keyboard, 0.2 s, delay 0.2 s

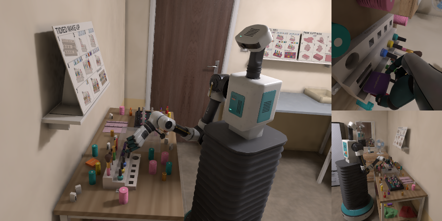R -154 659 1038, -84 54 7, 0 14 -99, 33, tips 15 13 124, 15 76 125, 7 45 63, -10 43 56, -22 42 51. Base. Camera 751, 3 39 92, 100 -8 0

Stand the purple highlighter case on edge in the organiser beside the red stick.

> d1 f1 s2 x15
